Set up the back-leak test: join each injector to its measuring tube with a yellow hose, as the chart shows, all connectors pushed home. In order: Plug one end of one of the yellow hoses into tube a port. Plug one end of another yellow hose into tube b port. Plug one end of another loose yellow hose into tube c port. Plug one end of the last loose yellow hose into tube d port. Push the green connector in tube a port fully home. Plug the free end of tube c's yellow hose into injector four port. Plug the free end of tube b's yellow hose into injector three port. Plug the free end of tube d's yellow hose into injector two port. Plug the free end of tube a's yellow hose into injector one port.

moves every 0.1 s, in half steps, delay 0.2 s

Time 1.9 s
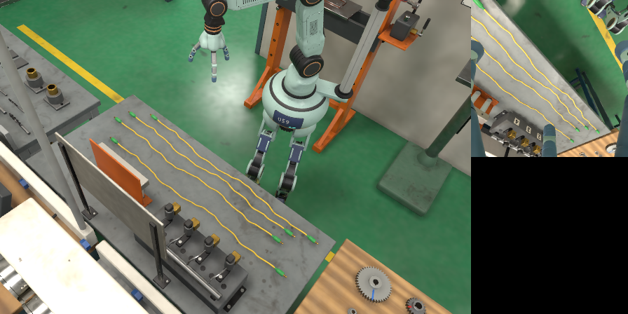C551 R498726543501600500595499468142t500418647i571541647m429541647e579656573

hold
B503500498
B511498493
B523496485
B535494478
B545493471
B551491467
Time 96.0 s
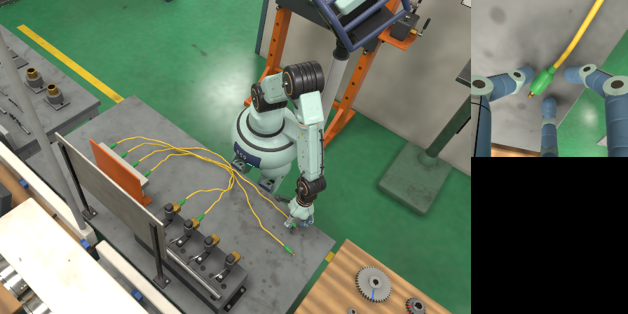C551 R586812427500600500574500567039t500473647i524513646m476513646e566674467

R500504500
Rt500506500i495498500m505498500
Rt500512500i490495500m510495500
Rt500505500i496498500m504498500
Rt500505500i496498500m504498500
Rt500505500i496498500m504497500
Ri497498500m504498500
R500502502t500500499i501500500m502499500
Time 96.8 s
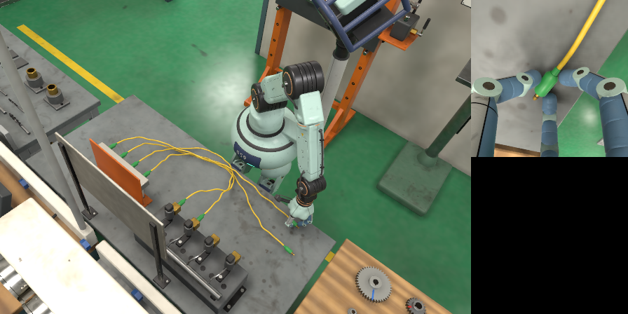C551 R586812427500600500574500567023t500482647i517510646m483510647e566674468

R500498502t500505497i495496497m505496497
R500488502t500510495i489492494m511493494
R498476502500508500500t500512495i486491493m512492493
R498468502500518500500t500509496i491493495m506495496
R496466502500528500500t500510496i494492496m502496499
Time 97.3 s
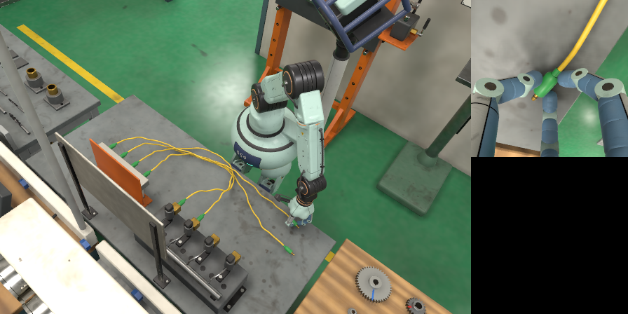C551 R586810428500600500574500567016t500483646i514510645m489508645e565673470

R496466504500536500500i493493496m505495497
R494468506500536500500
R494474506500530500500
R494480506500522500500
R494486504502512500500
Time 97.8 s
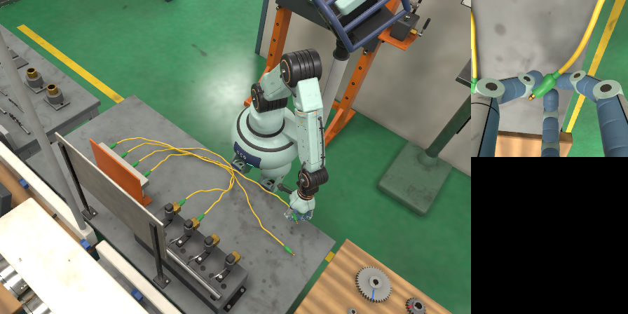C551 R585800429500600500591501541014t500483647i513510645m491508644e563668476

R496492502
R500498500500502500500
hold
hold
R482494493500504500500
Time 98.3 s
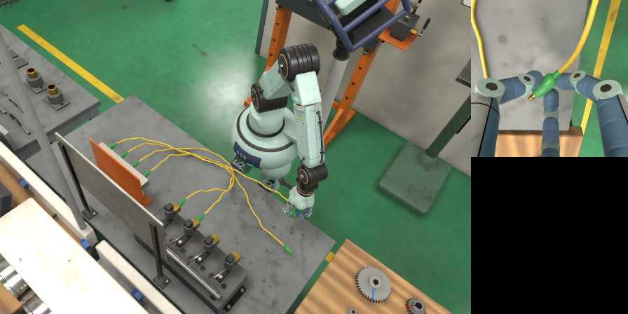C551 R584798429500600500594500535014t500483647i513510645m491508644e562667478

R461488486500512500500
R437482479500526498500
R417476472502538498500
R408474465502546500500
R408474465502552502500t500511495i491492495m506494496
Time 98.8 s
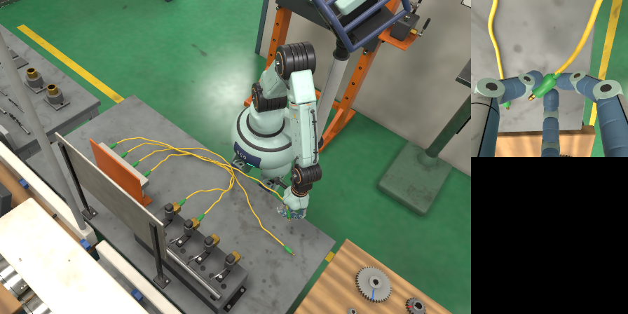C551 R574795426501600500598499522014t500483647i513510645m491508644e556666479

R407474467502554500500t500512494i490491494m507493495
R406474465502554500500t500514494i488490493m509492494
R402476463502550502500t500514493i488490492
R400478459500544502500m509492494
R404482457500530500500
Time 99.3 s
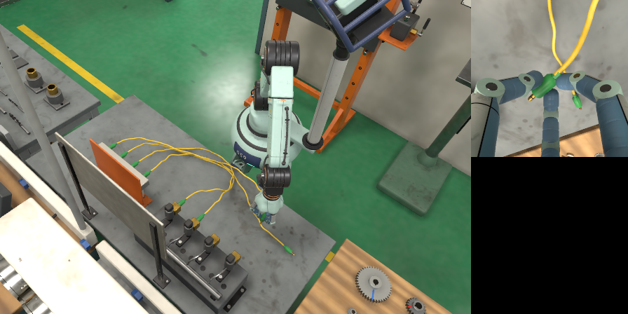C551 R546787416502600502595499469013t500483647i512510645m491507644e546666479

R408488457500514500500t500512495i490491495m507494496
R426494460500504502500t500513494i489491493m508493495
R442498467t500512494i490491494m507494495
R461500476t500514494i488490493m509492495
R477502485t500510495i493493495m505495497
